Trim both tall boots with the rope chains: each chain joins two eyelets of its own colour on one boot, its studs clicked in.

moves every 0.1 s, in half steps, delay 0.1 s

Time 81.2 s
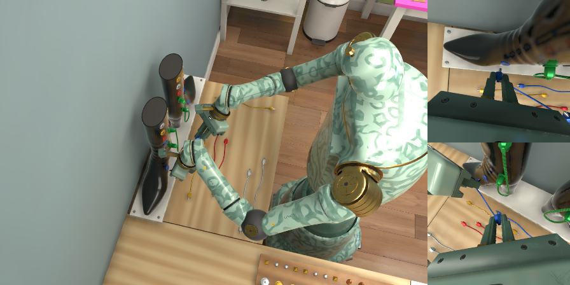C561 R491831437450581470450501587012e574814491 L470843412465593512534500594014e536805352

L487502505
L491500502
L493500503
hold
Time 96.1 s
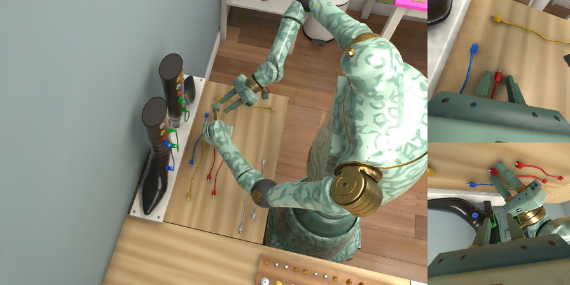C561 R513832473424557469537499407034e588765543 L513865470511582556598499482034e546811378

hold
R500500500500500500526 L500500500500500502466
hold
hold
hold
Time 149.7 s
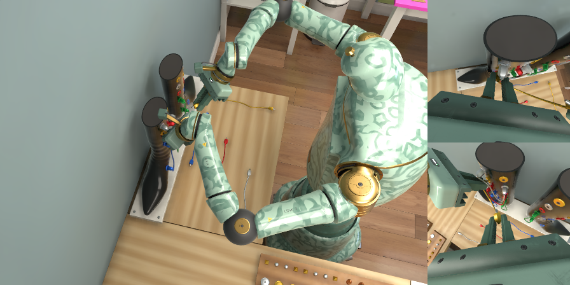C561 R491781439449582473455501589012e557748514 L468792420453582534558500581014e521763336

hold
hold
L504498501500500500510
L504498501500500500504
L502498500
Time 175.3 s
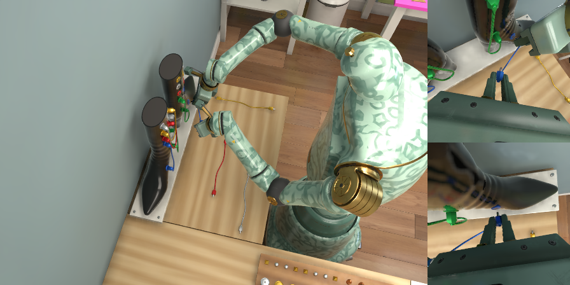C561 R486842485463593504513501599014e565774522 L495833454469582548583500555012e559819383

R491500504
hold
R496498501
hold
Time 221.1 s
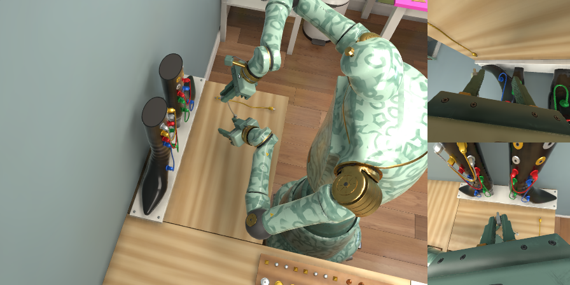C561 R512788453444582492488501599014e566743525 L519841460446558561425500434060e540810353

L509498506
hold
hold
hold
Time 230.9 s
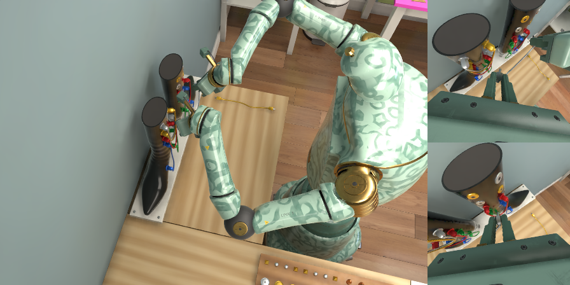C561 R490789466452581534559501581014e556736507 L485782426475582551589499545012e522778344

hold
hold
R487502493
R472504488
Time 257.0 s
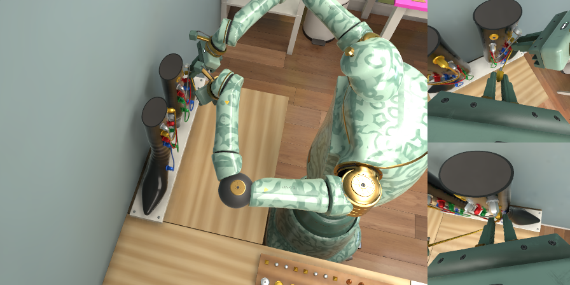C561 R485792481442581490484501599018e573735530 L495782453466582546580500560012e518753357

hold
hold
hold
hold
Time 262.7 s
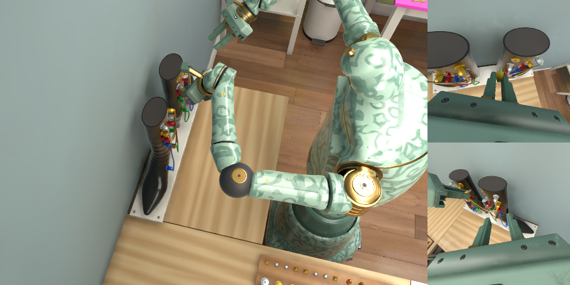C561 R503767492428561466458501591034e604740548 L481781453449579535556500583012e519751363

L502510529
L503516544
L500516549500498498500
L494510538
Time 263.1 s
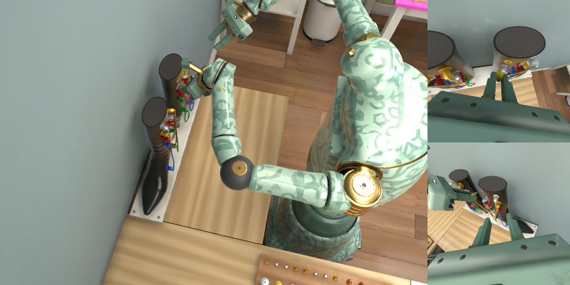C561 R503767492428561466458501591034e604740548 L481784460449579534556500583012e519752369

L487502522500500500500
R500498498 L483498511
L481496510
L481498510
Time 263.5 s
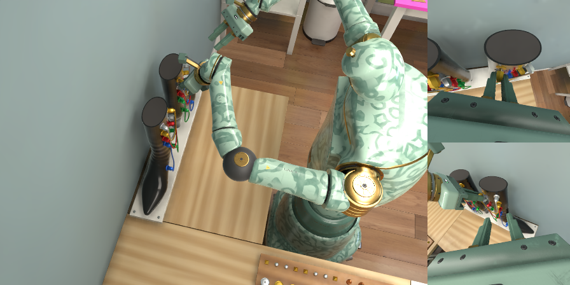C561 R503767492428561466458501591034e604740548 L479785464450580534556500583012e521752376

L482498508
hold
hold
L496500501
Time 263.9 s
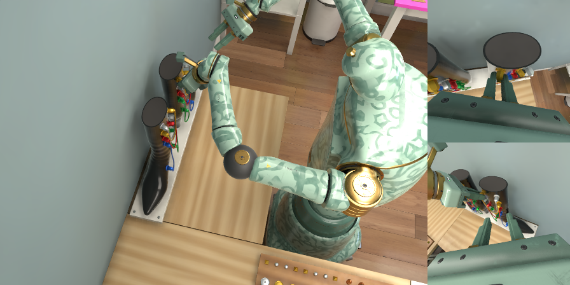C561 R503767492428561466458501591034e604740548 L478785465450580534556500583012e521752377

L502500498
L504500499
hold
hold
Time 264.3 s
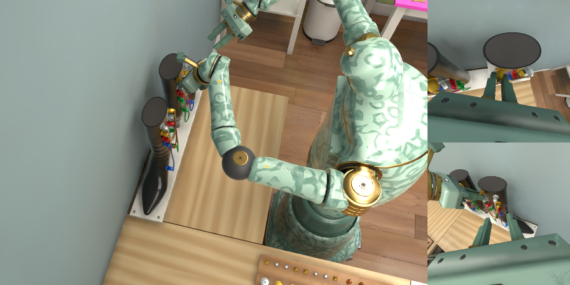C561 R503767492428561466458501591034e604740548 L478785465449579534556500583012e521752376

L493498505
L482500506
L480500506
L483500504
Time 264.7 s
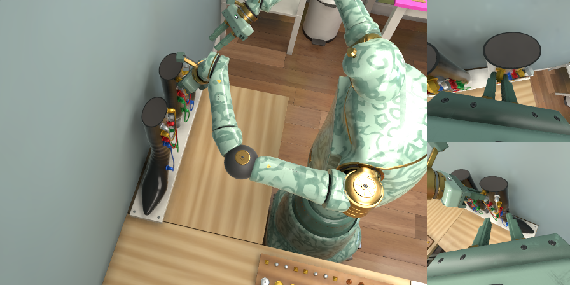C561 R504767491428561466458500591034e604740548 L478785465451580534556500583012e521753377

L489500502e499492496
L496500501
L498500502
hold
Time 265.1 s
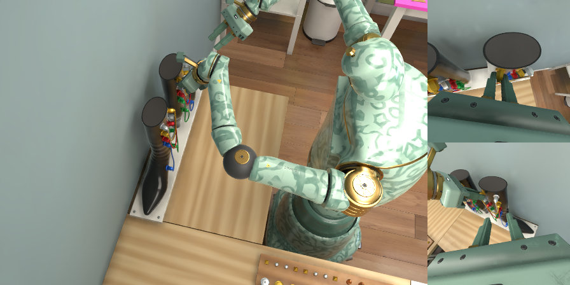C561 R503767492428561466458501591034e604740548 L478785465450580534556500583012e521751377

hold
L498500502500500502528
hold
hold
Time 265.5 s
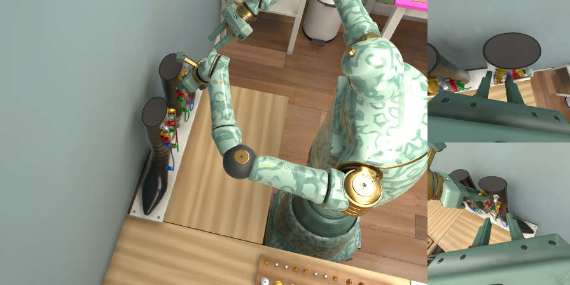C561 R503767492428561466458501591034e604740548 L477785465450580534556500583040e521751377

L500498498
hold
hold
L502498498
L510496494
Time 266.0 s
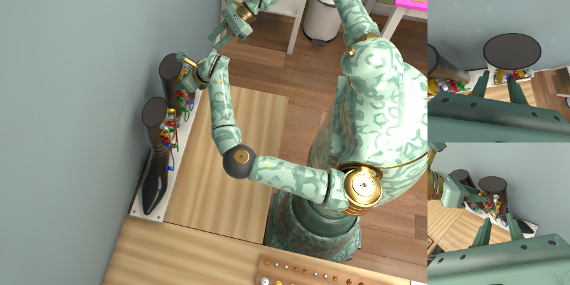C561 R503767492428561466458501591034e604740548 L477785465449579534556500583040e521752377

L519492486
L536486467
L550482448500498498500
L557480426499496496500
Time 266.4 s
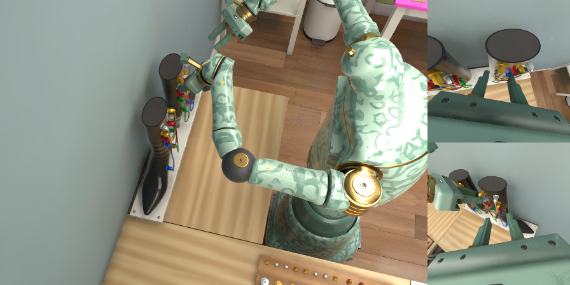C561 R503767492428561466458501591034e604740548 L481783462449579534556500583040e520750372

L556478412497496495500
L551480409497496495500
L543482417497496495500
L532488439497496495500
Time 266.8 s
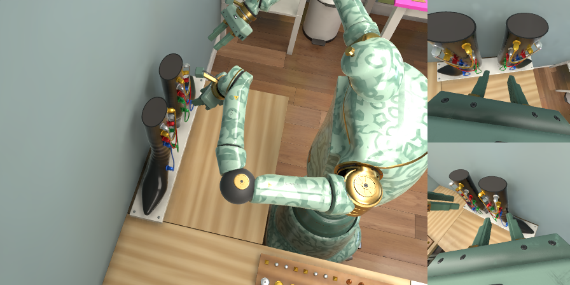C561 R503767492428561466458501591034e604740548 L493779444450580532554499584040e519745355

L518492465497498497500
L509496486
L503498495
hold
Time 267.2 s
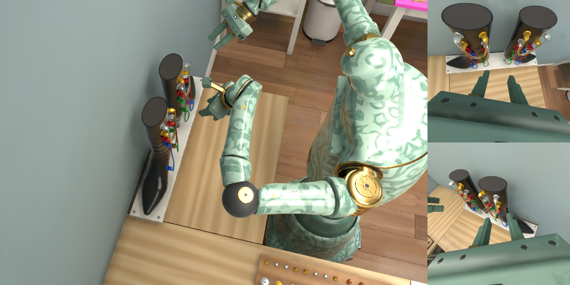C561 R503767492428561466458501591034e604740548 L498777435451582530552500585040e520743347

hold
hold
hold
hold
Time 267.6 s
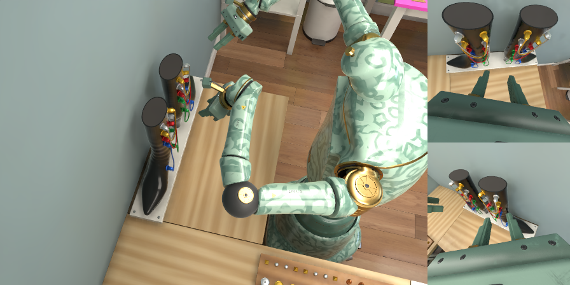C561 R503767492428561466458501591034e604740548 L498777435451582530552500585040e520742347

hold
hold
hold
hold
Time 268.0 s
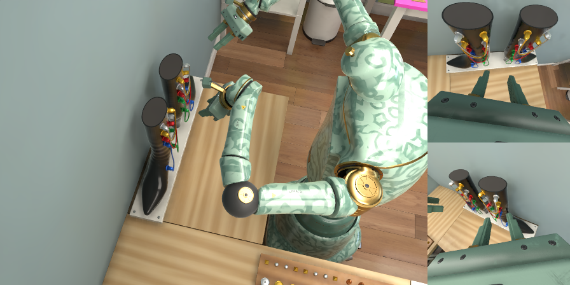C561 R503767492428561466458501591034e604740548 L498777435451582530552500585040e520742347

done
